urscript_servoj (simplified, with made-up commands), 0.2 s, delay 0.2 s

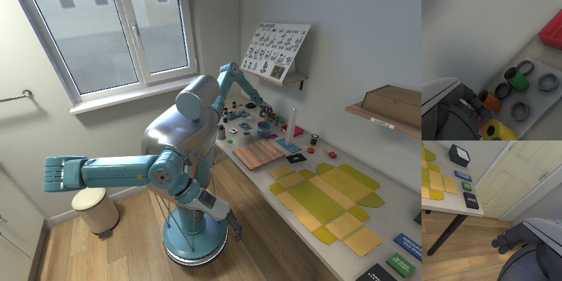R joints 59 132 -19 131 118 -56 23, 382 -385 1042, 0 0 -100, 100 0 0, 96, tips 15 -12 123, 21 106 124, 4 106 125. L joints 15 124 -63 94 124 -2 20, 342 715 797, 0 0 -100, -70 -71 0, 13, tips 17 -27 107, 18 -66 108, 7 -45 63. Torso joints 156. Base. Camera 524 -662 1541, -36 74 -57, 92 38 -9
right: servoj([1.0223, 2.3023, -0.3354, 2.2950, 2.0677, -0.9820, 0.4060])
right: rq_move(0)
right: set_thumb([0.015, -0.012, 0.123])
right: set_index([0.021, 0.106, 0.124])
right: set_middle([0.004, 0.106, 0.125])
left: servoj([0.2656, 2.1563, -1.0986, 1.6375, 2.1716, -0.0291, 0.3479])
left: rq_move(220)
left: set_thumb([0.017, -0.027, 0.107])
left: set_index([0.018, -0.066, 0.108])
left: set_middle([0.007, -0.045, 0.063])
set_torso([0.156])
set_base([0.000, 0.000, 0.0000])

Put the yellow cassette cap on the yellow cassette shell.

left: servoj([0.2838, 2.1649, -1.1031, 1.6419, 2.1693, -0.0427, 0.3460])
left: rq_move(206)
left: set_thumb([0.017, -0.023, 0.107])
left: set_index([0.018, -0.069, 0.108])
set_base([0.000, 0.000, -0.0001])
